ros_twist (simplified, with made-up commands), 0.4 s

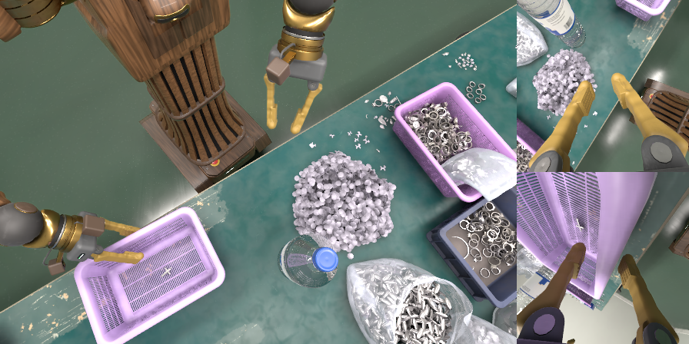R 478 -403 60, 50 40 -77, -86 32 -39, 48. L 534 -27 244, 32 -44 -84, -81 -58 0, 26. Camera 685 -223 698, -23 20 -95, 66 75 0

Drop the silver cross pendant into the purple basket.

right_twist: {linear: {x: -0.012, y: -0.010, z: 0.020}, angular: {x: 0.00, y: 0.00, z: 0.00}}
right_gripper: {position: 0.048}
left_twist: {linear: {x: 0.000, y: 0.000, z: 0.000}, angular: {x: 0.00, y: 0.00, z: 0.00}}
left_gripper: {position: 0.026}
